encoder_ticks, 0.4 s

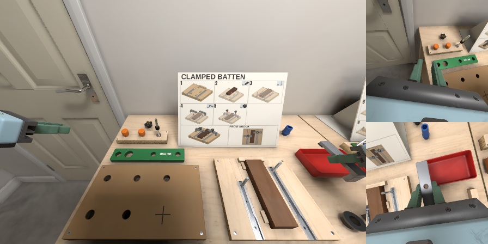R joints 116 101 -75 131 -98 74 33, 414 -453 112, 48 -1 -88, -1 -100 0, 25. L joints 106 91 -57 132 -94 62 24, 469 350 184, 66 -26 -71, -36 -93 0, 24. Torso joints 360. Base. Head 0 40. Camera 215 0 421, 77 0 -64, 0 -100 0
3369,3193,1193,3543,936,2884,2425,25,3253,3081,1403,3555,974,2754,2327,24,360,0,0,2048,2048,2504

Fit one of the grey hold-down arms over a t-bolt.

3363,3175,1205,3513,1031,2852,2208,0,3253,3082,1403,3555,974,2753,2326,24,360,0,0,2048,2048,2503
